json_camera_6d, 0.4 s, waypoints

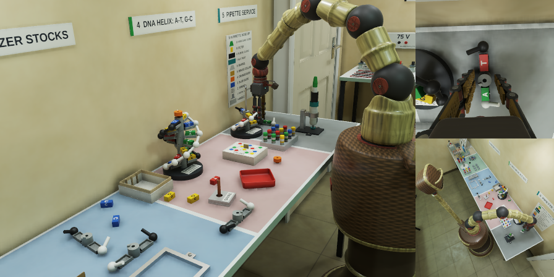R 262 -106 1851, 5 94 35, 56 -32 77, 43. Base. Camera 603, -5 -93 -35
{"arm": {"position": [0.262, -0.106, 1.851], "rotation": [-0.827, -0.155, 0.540, 0.560, -0.318, 0.765], "gripper": 0.043}, "base": [0.000, 0.000, 0.000]}

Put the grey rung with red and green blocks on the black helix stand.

{"arm": {"position": [0.262, -0.103, 1.851], "rotation": [-0.828, -0.163, 0.537, 0.559, -0.318, 0.765], "gripper": 0.020}, "base": [0.000, 0.000, 0.000]}
